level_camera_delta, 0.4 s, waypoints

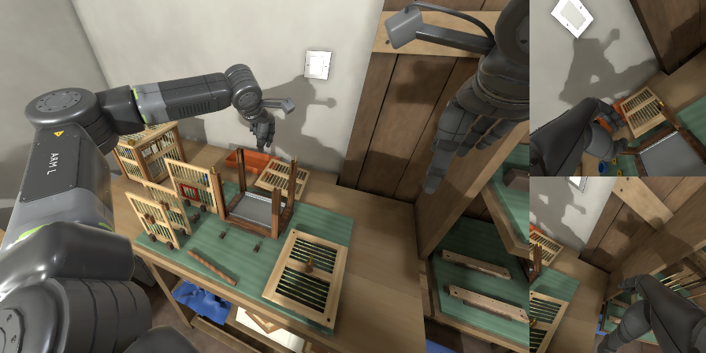R 249 190 265, 0 100 0, 61 0 80, 96, tips 15 -12 123, 21 106 124, 4 106 125, -13 107 122, -28 104 102. L -9 341 581, -7 100 2, -39 -1 -92, 17, tips 15 -30 124, 24 -64 126, 7 -62 125, -10 -40 66, -21 -39 60. Base. Head 37 37. Camera 1415, -1 62 78, 100 2 0

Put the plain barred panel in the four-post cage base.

R500500500t500500500 L500500500500500500554t500543499i493458498m499519453r500500500l501501501 B500500500
